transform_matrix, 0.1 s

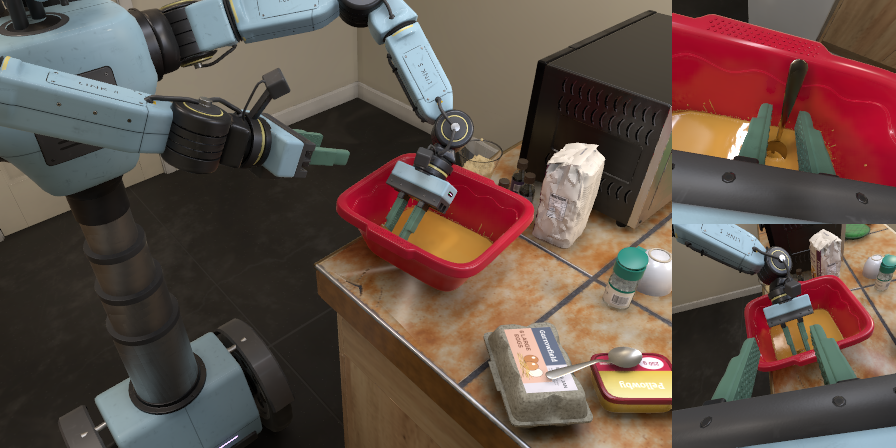R 429 240 303, 0 89 -45, 100 0 -1, 51. L 435 374 73, 10 -74 -67, -99 -14 1, 24. Camera 983 -159 716, -63 46 -63, 62 78 -4
right matrix: 0.006 1.000 -0.005 0.429 0.449 0.002 0.894 0.240 0.894 -0.007 -0.449 0.303; gripper: 0.051
left matrix: 0.102 -0.990 0.102 0.435 -0.663 -0.144 -0.735 0.374 0.742 0.007 -0.670 0.073; gripper: 0.024

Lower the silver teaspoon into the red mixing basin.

left matrix: 0.101 -0.990 0.102 0.435 -0.663 -0.143 -0.735 0.374 0.742 0.006 -0.671 0.073
